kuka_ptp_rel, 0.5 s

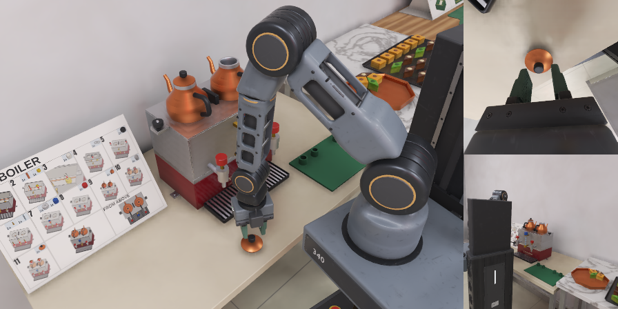R joints 61 42 133 -1 5 49, 204 -262 795, 0 1 -100, -94 33 1, 36. Torso joints 544. Base. Camera 577 309 1604, -38 -67 -63, -85 53 -5

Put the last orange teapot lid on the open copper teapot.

PTP_REL {A1 -0.57, A2 1.93, A3 -1.18, A4 0.04, A5 -0.76, A6 1.05}
